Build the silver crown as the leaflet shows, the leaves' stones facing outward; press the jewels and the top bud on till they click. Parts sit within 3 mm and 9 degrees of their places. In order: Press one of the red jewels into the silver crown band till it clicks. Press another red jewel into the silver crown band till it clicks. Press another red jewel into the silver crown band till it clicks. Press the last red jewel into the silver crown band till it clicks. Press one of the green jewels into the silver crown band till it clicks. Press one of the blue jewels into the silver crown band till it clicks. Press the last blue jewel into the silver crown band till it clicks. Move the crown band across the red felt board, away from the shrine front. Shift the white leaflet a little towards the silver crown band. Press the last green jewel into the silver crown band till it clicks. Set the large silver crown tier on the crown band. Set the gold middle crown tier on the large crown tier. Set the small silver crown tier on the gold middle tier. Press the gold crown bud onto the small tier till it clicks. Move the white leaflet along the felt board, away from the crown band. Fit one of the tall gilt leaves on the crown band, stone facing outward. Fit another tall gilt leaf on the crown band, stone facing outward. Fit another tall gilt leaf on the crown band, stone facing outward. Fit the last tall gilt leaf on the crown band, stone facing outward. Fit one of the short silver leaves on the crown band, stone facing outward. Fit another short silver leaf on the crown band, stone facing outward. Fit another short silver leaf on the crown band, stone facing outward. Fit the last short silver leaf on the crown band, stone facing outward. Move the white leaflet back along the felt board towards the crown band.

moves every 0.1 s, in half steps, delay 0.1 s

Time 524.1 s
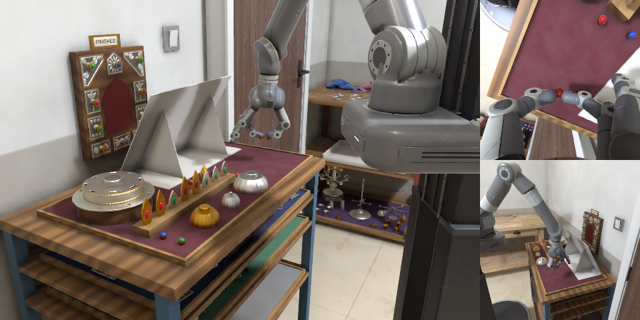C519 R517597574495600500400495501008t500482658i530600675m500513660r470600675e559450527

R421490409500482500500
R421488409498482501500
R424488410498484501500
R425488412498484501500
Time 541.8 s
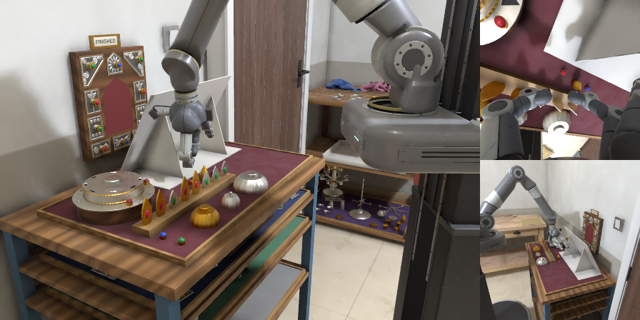C519 R465599527503598520514480597026t500474658i530625657m500523660r470625657e514453480

R491548518501508502500
R496526506
R498506501
hold
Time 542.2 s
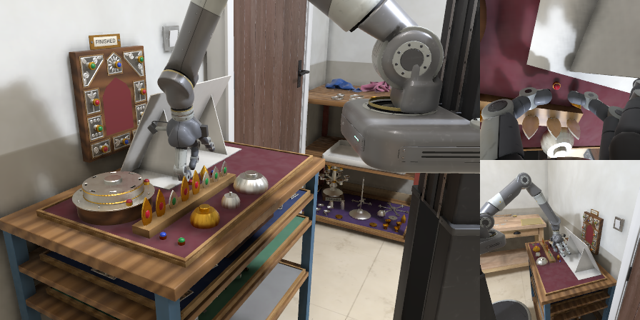C519 R463610533505598520522480595026t500474658i530625657m500523660r470625657e507462484

R500500500
R500502500
R501510502
R501520502
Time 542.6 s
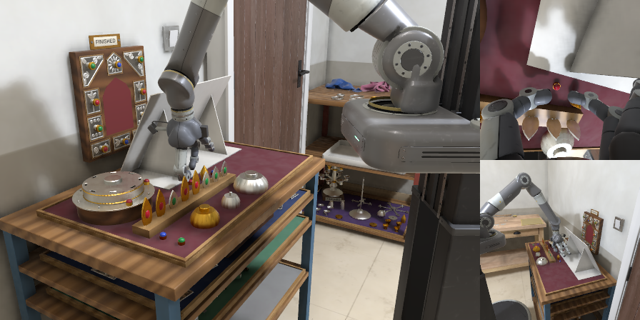C519 R463610533504598520522480595026t500474658i530625657m500523660r470625657e507462484

R501524502
R500522500
R500518500
R500514500502498499500
